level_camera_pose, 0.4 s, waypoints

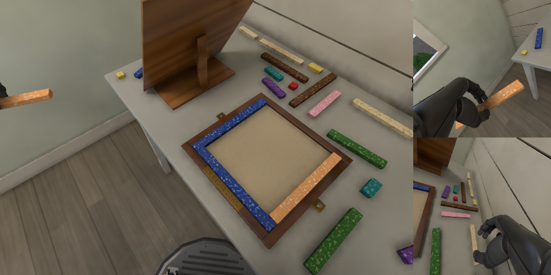R 435 286 279, 0 100 0, -7 0 100, 34, tips 14 23 124, 24 71 125, 6 72 125, -10 40 66, -21 39 60. L -463 305 298, 0 100 0, 32 0 -95, 18, tips 15 -30 124, 23 -63 126, 7 -63 125, -10 -43 56, -22 -42 51. Base. Head 6 47. Camera 1240, -2 84 54, 100 2 0
R609571320500600500493500600034t500500500i500500500m500500500r500500500l500500500 L384576325500600500532500405018t500500500i500500500m500500500r500500500l500500500 B500500500 E500500

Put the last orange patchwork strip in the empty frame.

L418579324501600504508503400003t501488497i499507498m499505498l501501501
